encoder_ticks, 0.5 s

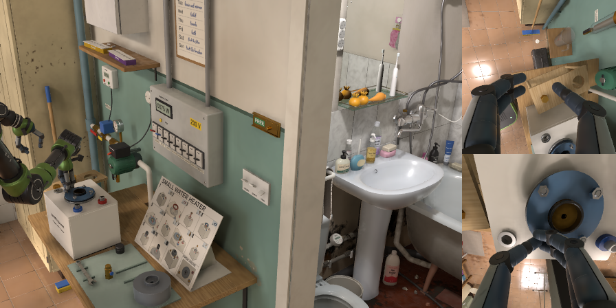R joints -33 23 78 32 -78 125, 523 138 237, 0 -2 -100, -3 -100 2, 0, tips 0 -4 142, 12 -1 143, -12 6 145. L joints 33 6 111 37 -75 121, 549 440 322, 31 14 -94, 87 -44 22, 42, tips 0 30 146, 12 -28 146, -12 -29 147. Torso joints 841. Base. Camera -408 -1610 1207, 68 62 -40, 67 -74 1
1669,2314,2930,2412,1160,3466,0,0,-4,142,12,-1,143,-12,6,145,2421,2118,3310,2466,1192,3421,42,0,30,146,12,-28,146,-12,-29,147,841,0,0,2048

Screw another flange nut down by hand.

1628,2263,3007,2170,1313,3909,5,0,-13,145,12,12,146,-12,12,146,2420,2118,3310,2465,1191,3422,42,0,30,145,12,-29,146,-12,-29,147,841,0,0,2048
